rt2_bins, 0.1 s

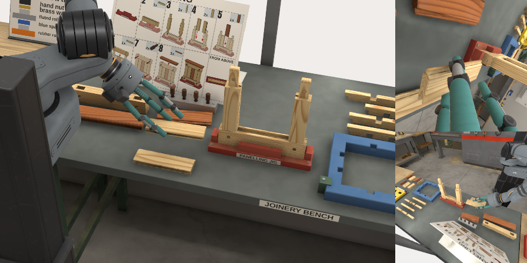R 392 -218 879, 4 -74 -67, 89 -28 36, 61. Base. Camera -832 -588 1914, 75 18 -64, 25 -97 3

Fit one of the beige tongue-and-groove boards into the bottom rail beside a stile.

0 128 128 130 130 121 119 138 128 128 128
